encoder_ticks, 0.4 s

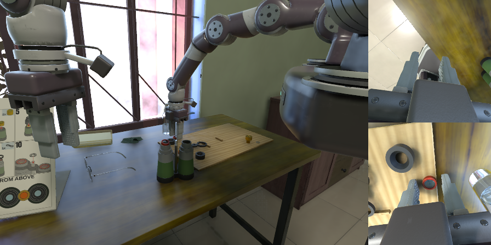R joints 9 84 4 55 0 37 -78, 563 -266 25, -1 0 -100, 93 -36 0, 40. L joints 14 31 26 88 0 35 0, 466 292 226, 0 0 -100, 25 -97 0, 36. Torso joints 785. Base. Camera 133 481 382, 44 -84 -33, -88 -47 3
2147,3003,2097,2674,2044,2468,1165,40,2213,2397,2347,3050,2053,2446,2047,36,785,0,0,2048

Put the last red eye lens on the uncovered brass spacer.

2146,2995,2098,2679,2043,2471,1167,0,2213,2397,2347,3050,2053,2446,2047,36,785,0,0,2048
